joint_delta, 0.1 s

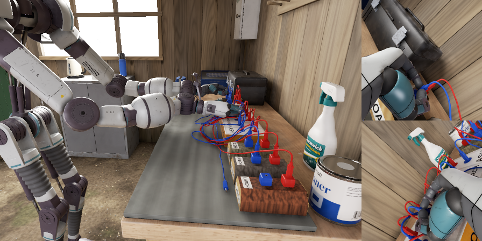R joints 45 -2 -43 61 -54 -49 163, 925 84 98, 87 45 -18, 46 -89 1, 0, tips 25 47 133, 27 71 137, 9 56 78. L joints 33 29 -17 73 -18 -19 134, 911 404 99, 86 -46 -20, -47 -88 0, 0, tips 27 -46 134, 27 -70 136, 9 -55 79. Torso joints 566. Base. Camera 741 -882 377, -9 94 -33, 100 9 0

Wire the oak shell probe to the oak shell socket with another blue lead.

R497500500509499495498500t503523486i505477484m500500500 L502500501501501498499500t501477486i505521485m500500500 T499 B500500500
